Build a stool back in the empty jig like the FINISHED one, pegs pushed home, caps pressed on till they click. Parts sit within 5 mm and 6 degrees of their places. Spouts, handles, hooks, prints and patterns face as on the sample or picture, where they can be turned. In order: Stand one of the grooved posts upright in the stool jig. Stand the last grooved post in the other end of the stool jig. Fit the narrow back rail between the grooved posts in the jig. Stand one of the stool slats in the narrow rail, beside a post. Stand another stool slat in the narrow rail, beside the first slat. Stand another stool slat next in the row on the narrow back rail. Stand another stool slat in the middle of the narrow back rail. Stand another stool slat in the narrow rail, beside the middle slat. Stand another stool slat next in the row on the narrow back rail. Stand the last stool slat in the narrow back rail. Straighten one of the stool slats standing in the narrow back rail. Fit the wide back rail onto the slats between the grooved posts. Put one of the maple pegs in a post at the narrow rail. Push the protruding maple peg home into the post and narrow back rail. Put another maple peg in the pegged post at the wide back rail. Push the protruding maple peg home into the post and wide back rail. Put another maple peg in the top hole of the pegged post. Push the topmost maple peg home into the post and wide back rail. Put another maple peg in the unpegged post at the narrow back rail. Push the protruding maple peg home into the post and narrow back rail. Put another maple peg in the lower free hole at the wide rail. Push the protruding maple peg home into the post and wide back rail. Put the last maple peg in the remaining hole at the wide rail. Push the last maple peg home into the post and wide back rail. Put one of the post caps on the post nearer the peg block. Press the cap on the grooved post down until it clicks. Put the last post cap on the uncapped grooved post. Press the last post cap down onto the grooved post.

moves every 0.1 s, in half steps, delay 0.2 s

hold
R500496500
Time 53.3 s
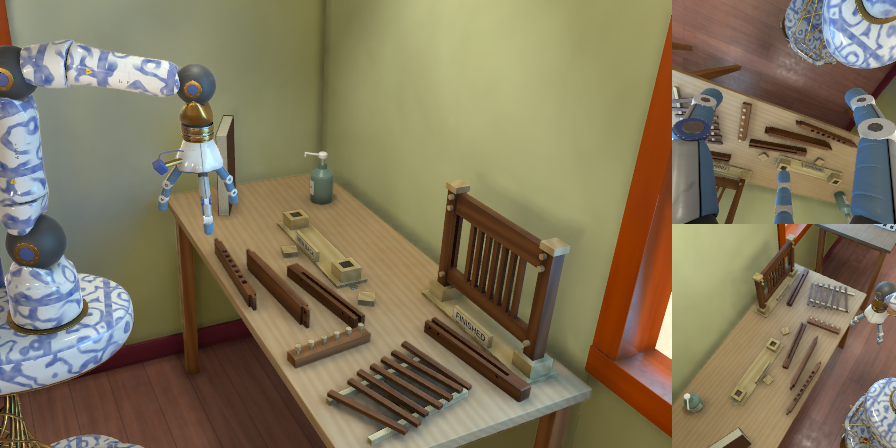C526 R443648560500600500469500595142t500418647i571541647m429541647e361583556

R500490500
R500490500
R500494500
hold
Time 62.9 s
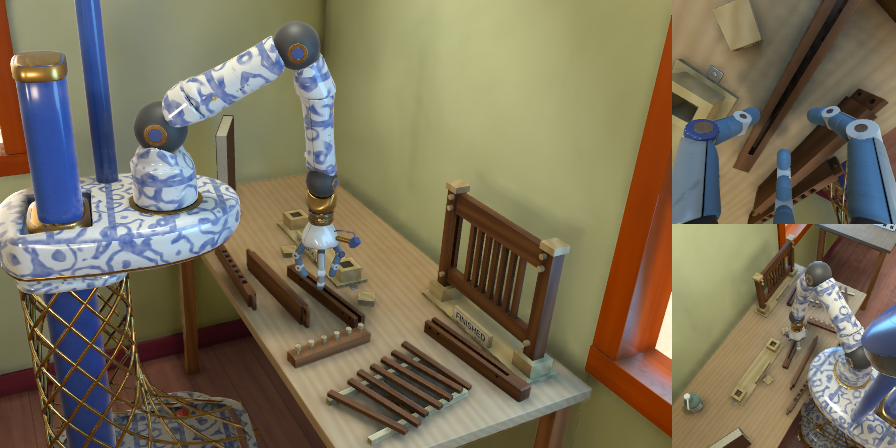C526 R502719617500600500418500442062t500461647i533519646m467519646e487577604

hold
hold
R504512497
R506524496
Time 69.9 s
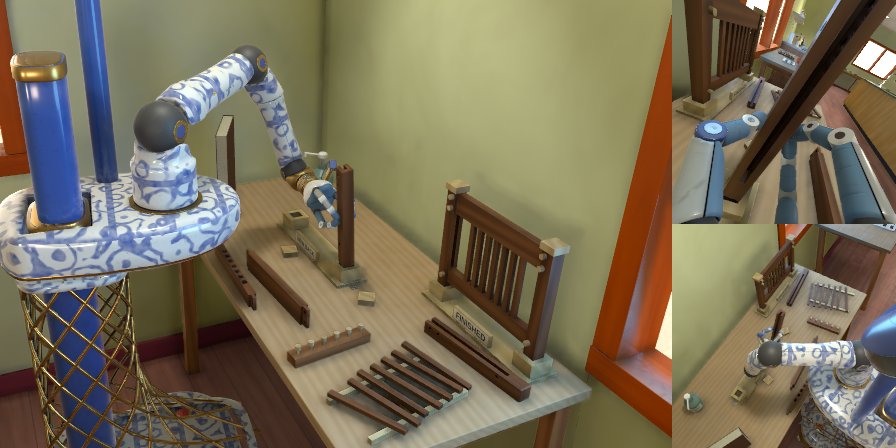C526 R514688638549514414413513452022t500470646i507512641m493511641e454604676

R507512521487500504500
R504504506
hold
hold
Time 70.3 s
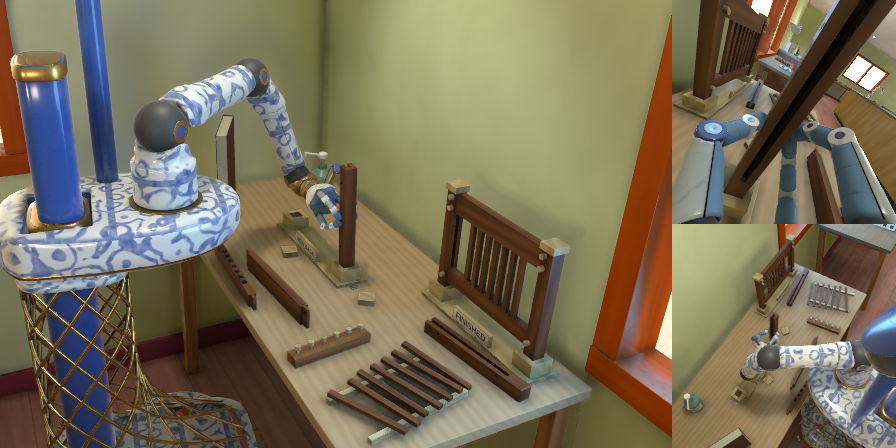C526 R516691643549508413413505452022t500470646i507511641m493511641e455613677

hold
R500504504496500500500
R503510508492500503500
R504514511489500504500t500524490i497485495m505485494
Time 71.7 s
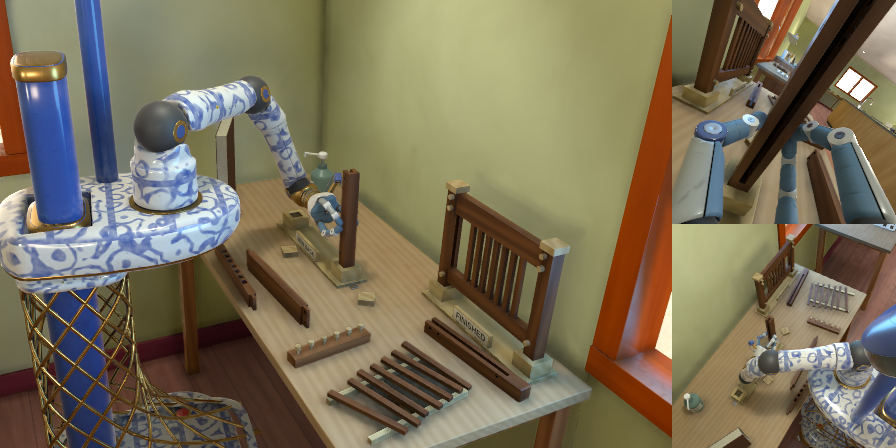C526 R516696645549501413413499451022t500470646i507511641m493511641e455623678

Rt500498500i502501500m498501500
Rt500498500i502501500m497501500
Rt500495500i509503502m491503502
Rt500490500i520507504m480507504
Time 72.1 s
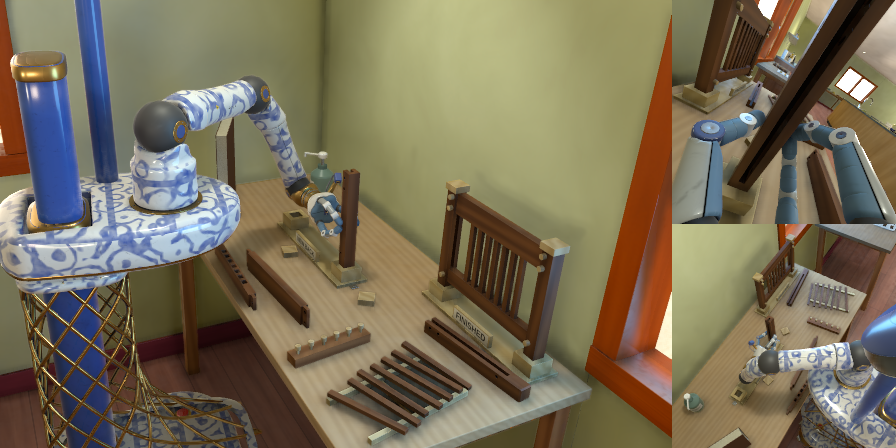C526 R516696645549501413413499451026t500467647i508513641m492512641e455623678

Rt500492500i521506505m480506505
Rt500497500i517505504m483505504
Rt500502500i510502502m490502502
hold
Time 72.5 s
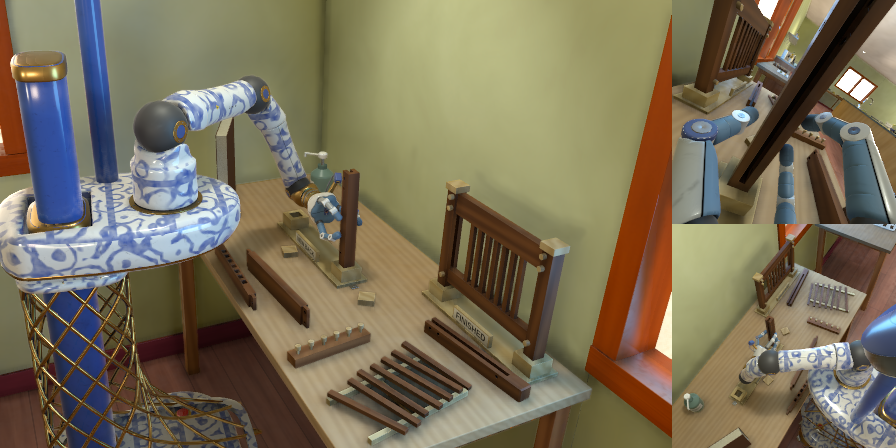C526 R516696645549501413413499451054t500458647i526518645m474518645e455623678

hold
hold
R492500512i501500500
R485498526m499500500
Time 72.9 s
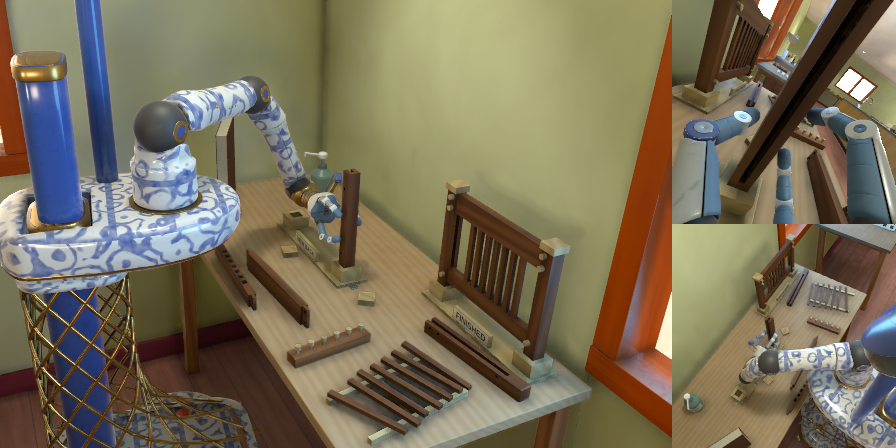C526 R516696645549501413413499451061t500461647i533519647m467519647e455623678

R477490533504500497500
R469482531508504493500
R461462521513510487500
R458442508519514480500t500503500i498499500m502499500
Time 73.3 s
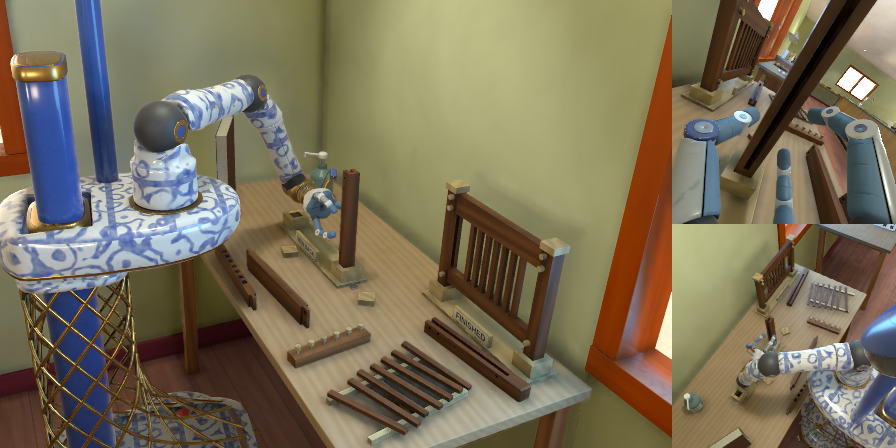C526 R512695651548502413413501452062t500461647i533519647m467519647e453623679

R456432498521518477500t500505499i494497499m506497499
R458430495521520475500t500502500i498499500m502499500
R459430493521520475500
R460432491520522474500e476428490
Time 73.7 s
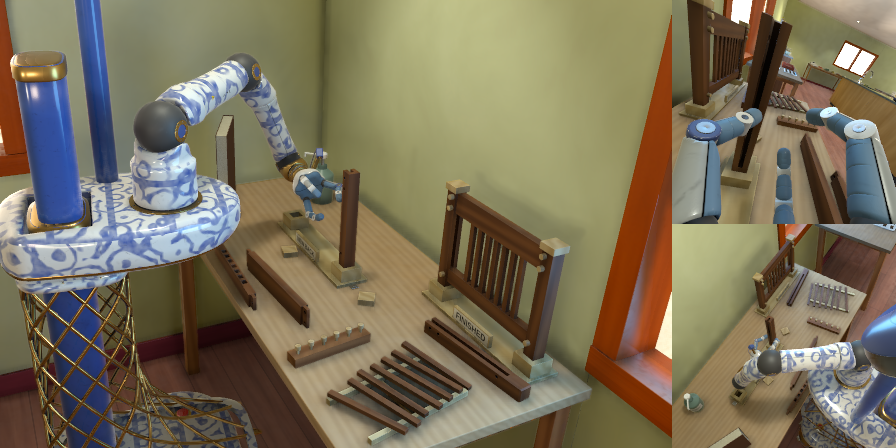C526 R503683652540508409410521463055t500464646i531518646m469518646e449610680

R461432489518522473500
R464432491518522473500
R470436488518522473500
R475442483518520473500
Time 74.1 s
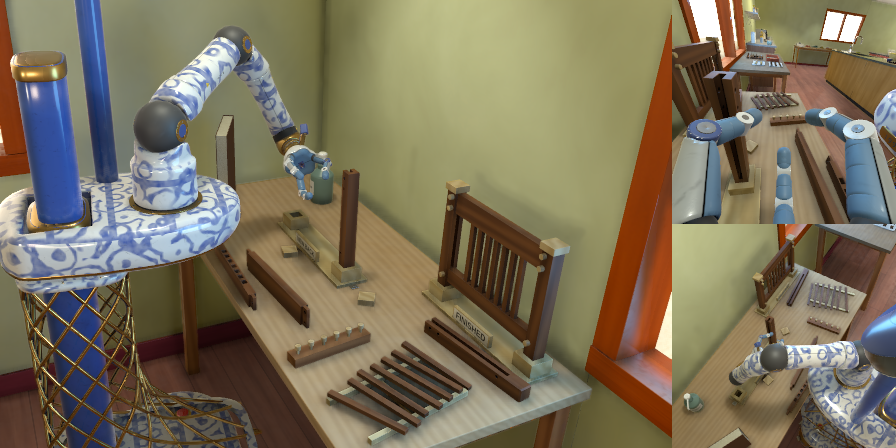C526 R494668651528516405412543481056t500463647i531518647m469518646e444593677

R483448480517520475500
R491452478518520473500
R498458472518520473500
R505464471518518473500
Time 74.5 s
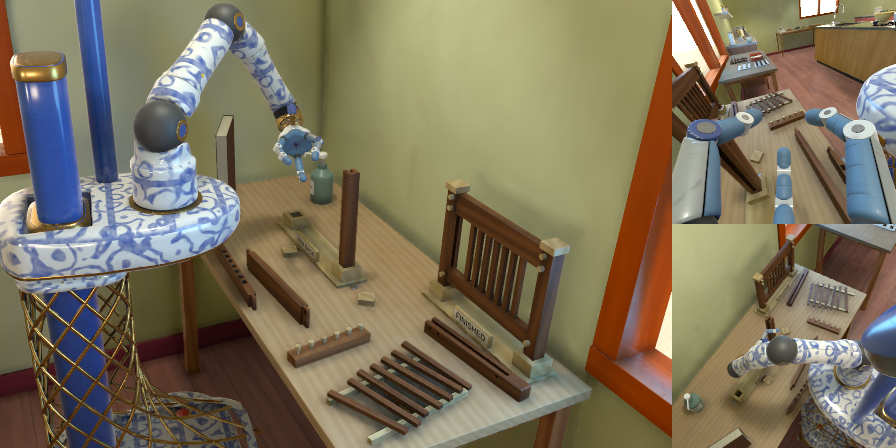C526 R489658648519523405419559498056t500463647i531518647m469518646e441579672

R512470468520518474500
R518474464520518474500
R525480463520516474500
R530484461520516474500
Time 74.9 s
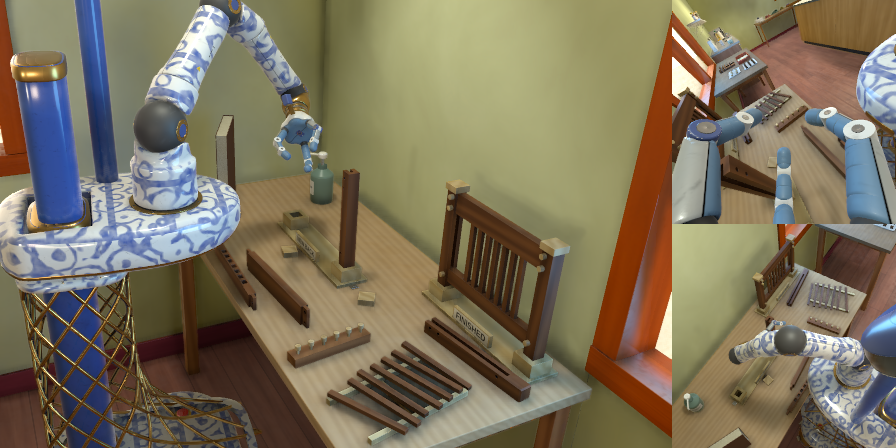C526 R490649640511536407437574521056t500463647i531518647m469518646e440569664

R537488458520518474500
R543494454521518475500
R550498453523516476500
R554502451523516476500
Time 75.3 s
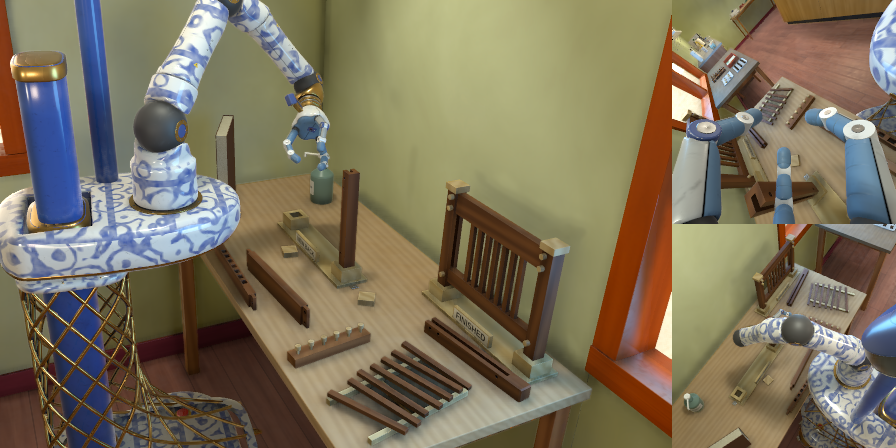C526 R497646632507547412456581540056t500463647i531518647m469518646e441562657

R557506448521516477500e519492476
R559510449522518478500e522496478
R561514450523518476500
R562516448523518476500
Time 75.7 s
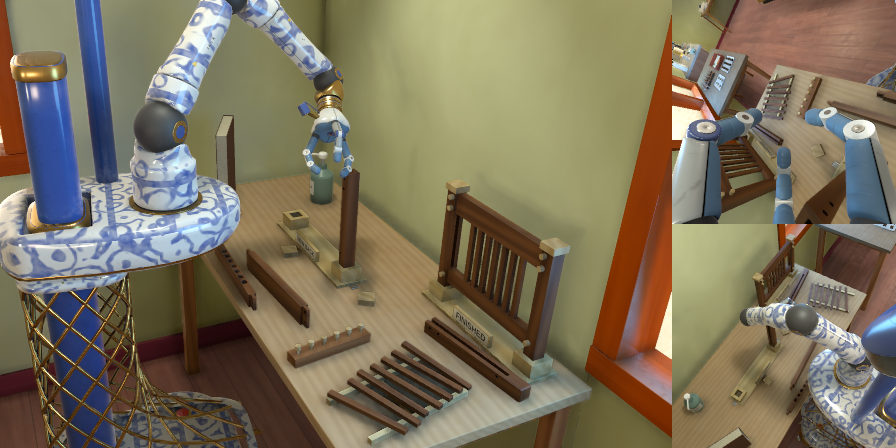C526 R509648621506560420477579557056t500463647i531518647m469518646e446558650

R561522450522518478500
R560526452522518478500
R559530453522520478500
R559534453522520478500
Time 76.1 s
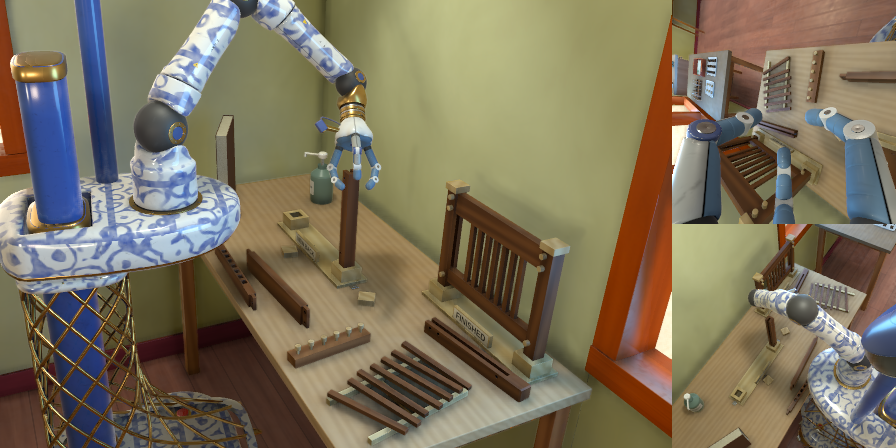C526 R523652610506572431500570572056t500463647i531518647m469518646e453559645

R561538454522520478500
R561542454524520478500
R560548456524520478500
R559552458524520478500
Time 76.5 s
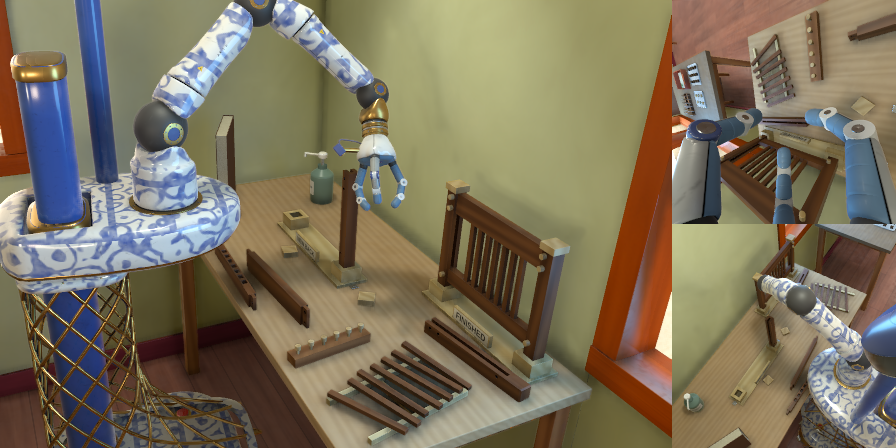C526 R536660599508581442523555580056t500463647i531518647m469518646e463562639

R559556458523520480500
R558560460523522480500
R559566462525522481500
R559570462527520482500
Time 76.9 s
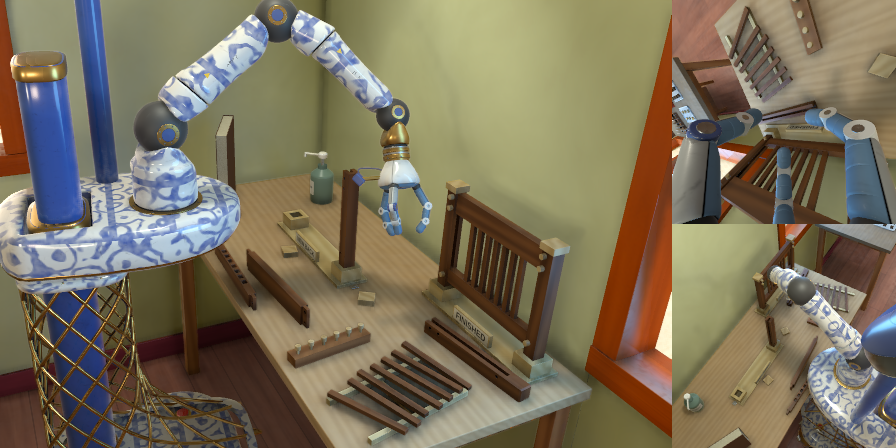C526 R549672590513588455544536582056t500463647i531518647m469518646e474568631

R557574461527520482500
R559578462526522484500
R558580464528522485500
R558580464529522487500
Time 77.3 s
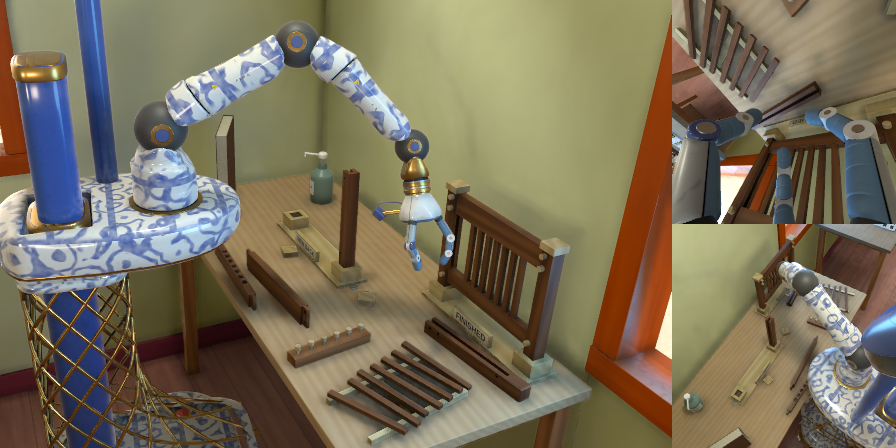C526 R562688581518593469561514578056t500463647i531518647m469518646e486579618

R558580464528524489500
R555580465528524489500
R551576469526520493500
R542568474522516495500i501500500
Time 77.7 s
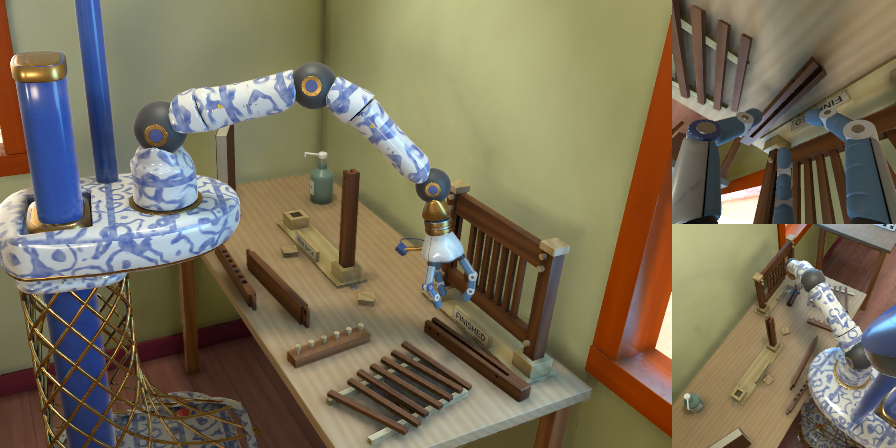C526 R575705573522596484575494566056t500463647i531518647m469518646e496596602

R527552487515510496500
R511534496508504497500
R504516502
R502506501501500498500
